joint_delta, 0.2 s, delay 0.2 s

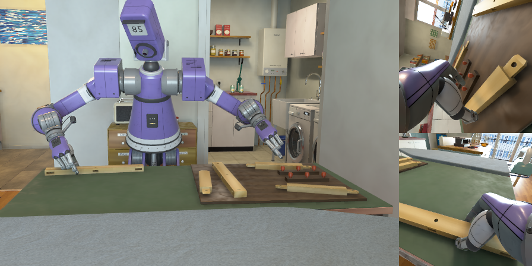R joints 11 60 7 120 74 -52 20, 420 -260 875, -6 47 -88, 99 13 0, 21, tips 16 19 124, 15 66 125, 6 43 69, -10 40 61. L joints -1 56 29 127 24 -67 4, 416 492 927, 12 56 -82, -99 8 -9, 45, tips 15 -6 125, 15 -88 125, 6 -44 74, -10 -40 66. Torso joints 421. Base. Camera 1775 82 1243, -98 8 -17, 8 100 1

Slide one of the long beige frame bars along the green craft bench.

R582454395559371466619485t501517496i503482495m500500497r500501497 L495520406494356521493501t500501500i500500500m500500500r500500500 B500500500
